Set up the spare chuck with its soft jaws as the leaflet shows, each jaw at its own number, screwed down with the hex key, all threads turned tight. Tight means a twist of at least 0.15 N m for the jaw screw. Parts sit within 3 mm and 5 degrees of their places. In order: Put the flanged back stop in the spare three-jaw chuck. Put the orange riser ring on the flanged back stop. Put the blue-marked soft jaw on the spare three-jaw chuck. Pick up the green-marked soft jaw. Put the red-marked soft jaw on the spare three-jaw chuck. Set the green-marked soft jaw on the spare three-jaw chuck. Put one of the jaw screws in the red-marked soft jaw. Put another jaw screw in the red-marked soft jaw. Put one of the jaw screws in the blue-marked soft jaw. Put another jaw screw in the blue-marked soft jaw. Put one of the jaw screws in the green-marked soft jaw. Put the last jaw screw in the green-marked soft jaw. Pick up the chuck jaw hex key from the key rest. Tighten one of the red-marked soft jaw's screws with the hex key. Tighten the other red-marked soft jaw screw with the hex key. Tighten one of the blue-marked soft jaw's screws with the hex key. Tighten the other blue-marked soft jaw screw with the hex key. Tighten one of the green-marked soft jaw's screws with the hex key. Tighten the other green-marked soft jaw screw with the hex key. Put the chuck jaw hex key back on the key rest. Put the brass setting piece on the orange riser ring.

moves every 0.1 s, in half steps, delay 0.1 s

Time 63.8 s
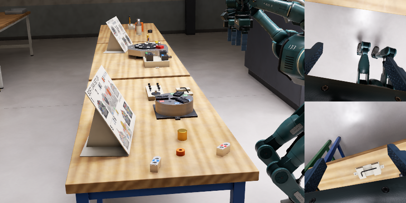C518 R608593801500600500501500400110e648553864 L599578691501600500499500600110e666547670

hold
R500496500 L500496500
R500484500e500484500 L500484500e500484500
R500468500e500466500 L500468500e500466500
R500456500e500456500 L500456500e500456500
R500448500e500456497 L500448500e499454504
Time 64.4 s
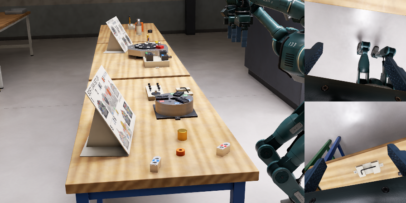C518 R608585801500600500501500400110e648546864 L599570691501600500499500600110e666541670

R500450500e500456497 L500448500e499456504
R500458500e500458500 L500458500e500460500
R500460500e500460500 L500460500e500460500
R500462500e500460500 L500462500e500460500
R500460500e500460500 L500460500e500460500
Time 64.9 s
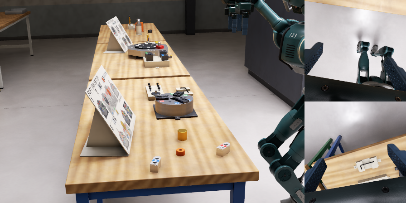C518 R608573801500600500501500400110e649535863 L599558691501600500499500600110e666529671

R500460500e500460500 L500462500e500460500
R500464500e499462501 L500466500e500462497
R500476500e499466504 L500476500e501466493
L500490500
hold
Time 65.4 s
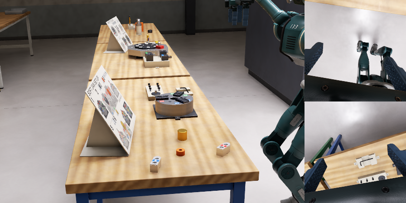C518 R609567801500600500501500400110e648526864 L599552691501600500499500600110e666520670

hold
hold
hold
hold
L501500496501498501500
L508502485509494505500e520504484
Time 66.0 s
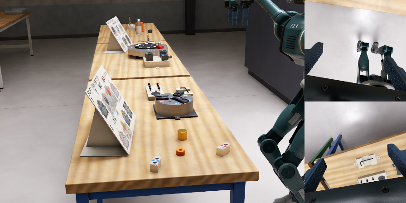C518 R608567801500600500501500400110e648526864 L599551690500600501498499600110e667521669

L517508475517488508500e540510466
L526516469526482510500e554518452
L528524469533478511500e567530442
L530530476542476514500e572546436
L531536490549478512500e572560436
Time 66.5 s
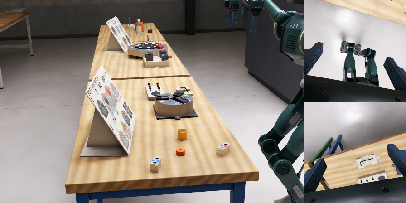C518 R608567801500600500501500400110e648526864 L606558683486594530481468593110e682528656

L529538507553480510500e564572439
L524534524554484506500e551578447
L519530539553488505500e538578456
L515522546547494502500e525570466
L513512545538498500500e513556477
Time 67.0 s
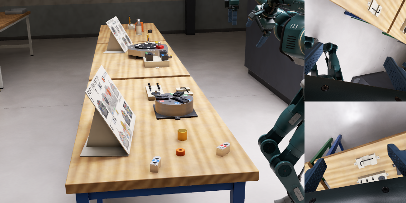C518 R609567801500600500501500400110e648526864 L612566692476570568475428565110e695548642

L509506535528498499500e506544484
L505504521514500499500
L503502508506500500500
hold
hold
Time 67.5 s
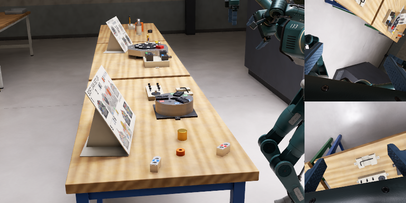C518 R608567801500600500501500400110e648526864 L613567696476562575474422557110e696555640

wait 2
L501502496
L502508491
L504512490499500499500
L505514488e507506498
L506518487499500499500
